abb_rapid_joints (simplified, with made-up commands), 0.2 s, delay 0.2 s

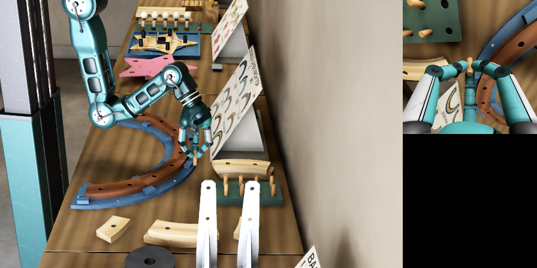R joints 7 2 130 -11 -92 -168, 409 -62 954, 0 -1 -100, -92 40 -1, 8, tips 0 -12 152, 10 6 152, -11 6 152. Torso joints 743. Base. Camera 635 -1575 1788, -12 88 -45, 99 15 2
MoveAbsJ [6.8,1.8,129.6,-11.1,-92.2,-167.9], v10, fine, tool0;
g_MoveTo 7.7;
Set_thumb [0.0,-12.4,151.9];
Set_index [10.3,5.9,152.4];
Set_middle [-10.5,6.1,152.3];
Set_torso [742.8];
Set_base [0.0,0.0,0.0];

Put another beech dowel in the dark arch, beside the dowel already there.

MoveAbsJ [-15.4,-8.8,140.8,-16.4,-95.0,-161.4], v500, fine, tool0;
g_MoveTo 0.0;
Set_thumb [0.0,-7.7,149.2];
Set_index [3.4,2.0,149.0];
Set_middle [-3.6,2.1,148.9];
Set_base [-0.1,0.0,0.0];
